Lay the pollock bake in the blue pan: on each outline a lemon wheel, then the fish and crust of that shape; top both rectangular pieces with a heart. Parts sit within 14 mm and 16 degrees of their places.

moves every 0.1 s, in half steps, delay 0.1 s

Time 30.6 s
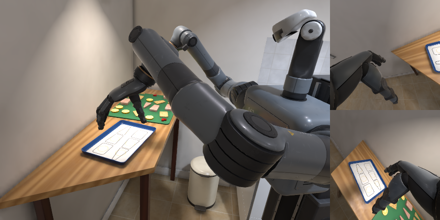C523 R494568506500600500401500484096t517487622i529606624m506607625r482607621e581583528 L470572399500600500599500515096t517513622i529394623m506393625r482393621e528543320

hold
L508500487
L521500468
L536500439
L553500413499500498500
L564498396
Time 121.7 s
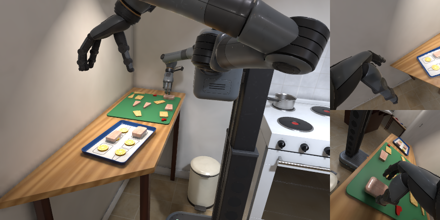C523 R512631649500600500475500403063t517507624i527587625m506587625r487540567e557550605 L461533401500600500599500484096t517513622i529394623m506393625r482393621e562511362

R497546492
R497534499
R500522500
R502512499
R502506499
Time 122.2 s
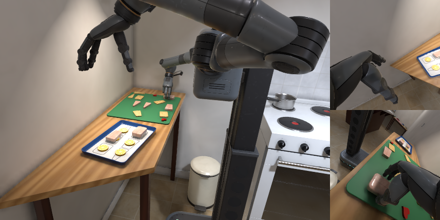C523 R511640648500600500477500403063t517507624i527587625m506587625r487540567e552556603 L461533401500600500599500484096t517513622i529394623m506393625r482393621e562511362

hold
hold
hold
Rt500505500i500496500m500495500
hold
Ri500496500m500495500
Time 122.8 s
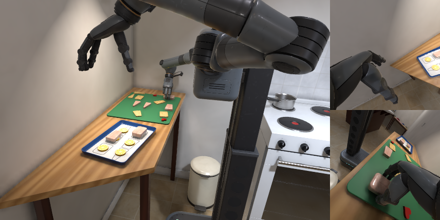C523 R511641648500600500477500403059t517509624i527585625m506584625r487540567e552557603 L461533401500600500599500484096t517513622i529394623m506393625r482393621e562511362

Rt500504500i500496500m500495500
Rt500504500i500496500m500495500
Rt500499500i500495500m500500499
Rt500501500i500500499m500499500
Rt500505500i500499500m500498500r500500499
Rt501508500i500499500m500496500r500500497
Ri500497500
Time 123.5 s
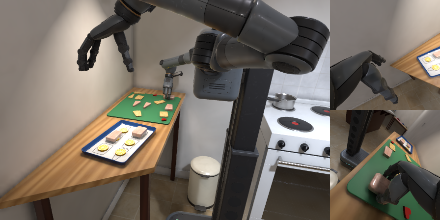C523 R511641648500600500477500403053t516511624i527581624m506580625r487540566e552557603 L461533401500600500599500484096t517513622i529394623m506393625r482393621e562511362

R500494500m500496499r500500497
R498482501i500496500r500500497
R498464501i500497500
R500448500t500507499r500500497
R501450497
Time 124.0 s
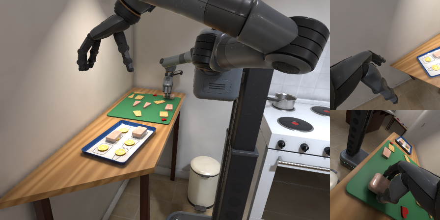C523 R511637648500600500477500403050t517513624i527580625m506579624r487541562e554554604 L461533401500600500599500484096t517513622i529394623m506393625r482393621e562511362

R501472497
Rr500501498
hold
hold
hold
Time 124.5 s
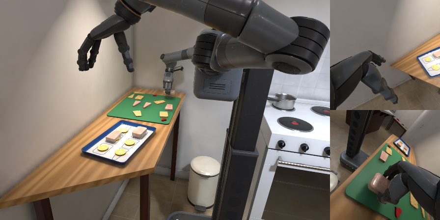C523 R511630648500600500477500403050t517513624i527580625m506579624r487541559e558550605 L461533401500600500599500484096t517513622i529394623m506393625r482393621e562511362

R492490482500506500500e518478504
R480480460500512500500
R468478431500520500500
R457484405501528502500
R450492390500532500500
